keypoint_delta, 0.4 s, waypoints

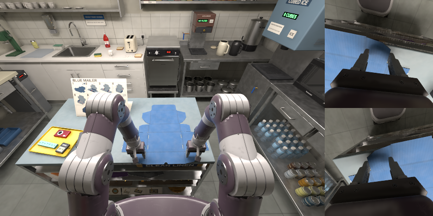R 181 736 368, -4 100 1, -100 -4 -1, 55. L -140 739 361, 5 100 1, -100 5 -2, 55. Base. Head 0 43. Camera 1648, 0 69 73, 100 0 0

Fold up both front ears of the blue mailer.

R478470500482502498492495498 L522468502518502499507496498 B500500500
